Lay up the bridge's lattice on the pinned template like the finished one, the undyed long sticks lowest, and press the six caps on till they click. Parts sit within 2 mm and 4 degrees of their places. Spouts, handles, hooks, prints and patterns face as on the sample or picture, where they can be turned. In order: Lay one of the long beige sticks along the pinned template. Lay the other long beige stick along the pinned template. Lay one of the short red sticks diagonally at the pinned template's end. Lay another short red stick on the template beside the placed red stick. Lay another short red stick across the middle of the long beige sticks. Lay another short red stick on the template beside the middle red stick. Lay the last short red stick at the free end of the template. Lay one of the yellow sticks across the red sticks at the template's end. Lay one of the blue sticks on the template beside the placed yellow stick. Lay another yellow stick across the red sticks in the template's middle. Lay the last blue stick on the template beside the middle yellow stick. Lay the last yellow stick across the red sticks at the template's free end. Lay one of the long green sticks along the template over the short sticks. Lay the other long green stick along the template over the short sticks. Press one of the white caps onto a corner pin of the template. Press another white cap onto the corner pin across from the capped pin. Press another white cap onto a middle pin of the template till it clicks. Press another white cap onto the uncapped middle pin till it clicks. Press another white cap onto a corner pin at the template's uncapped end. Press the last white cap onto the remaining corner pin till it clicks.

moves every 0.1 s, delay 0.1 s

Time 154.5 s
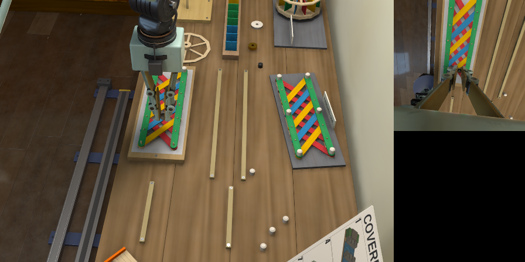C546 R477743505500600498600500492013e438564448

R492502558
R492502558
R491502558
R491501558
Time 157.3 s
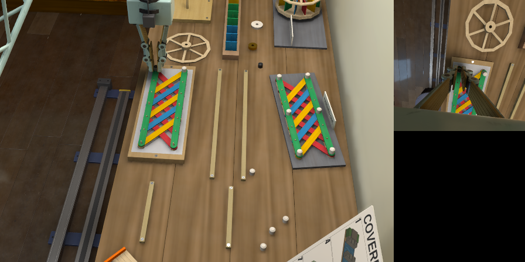C546 R469753563500600500600500492013e432593480

R500499500
hold
hold
R501499501500501500510
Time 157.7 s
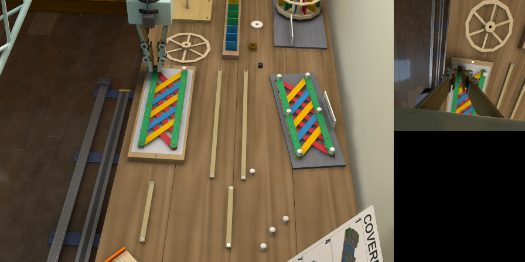C546 R469753563500600500600500492013e432592480

R501499501500501500507
hold
hold
hold
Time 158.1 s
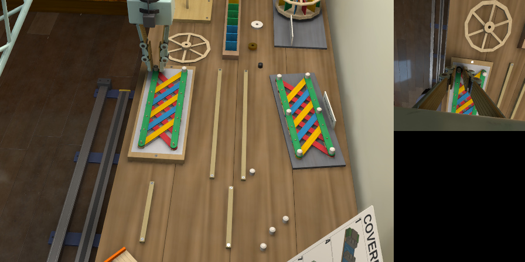C546 R469753563500600500600500491022e432593480

hold
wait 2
R500494500500500500506
R501487498
R507480489
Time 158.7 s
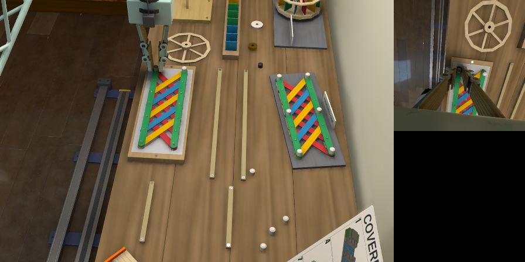C546 R469752563500600500600500491020e432592480

R514479477
R523484465
R528492456
R532499452499500500500
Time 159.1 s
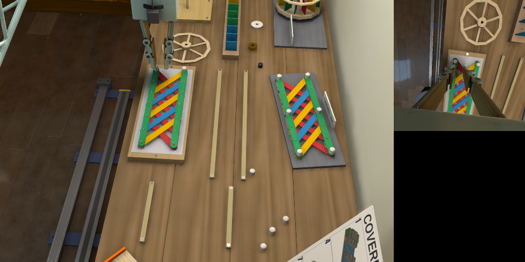C546 R474744554500600501600500491026e434584472

R532500450
R531499451
R532500451
R532499452
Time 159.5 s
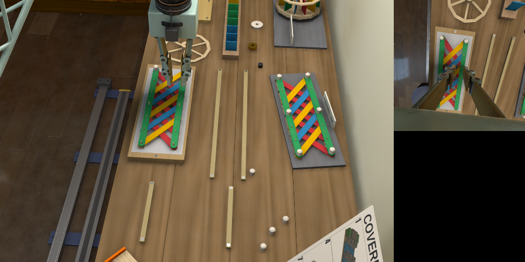C546 R487744534500600501600500491026e442577461

R532500451
R531500451
R532500452
R532499452
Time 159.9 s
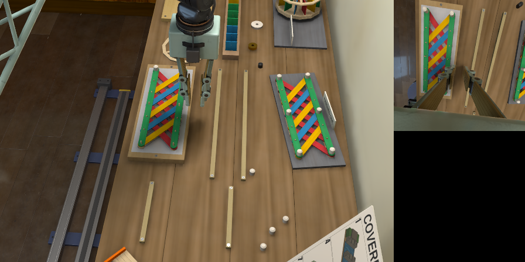C546 R500744513500600501600501491026e451572450

R531500451
R531500451
R532500452
R532500452
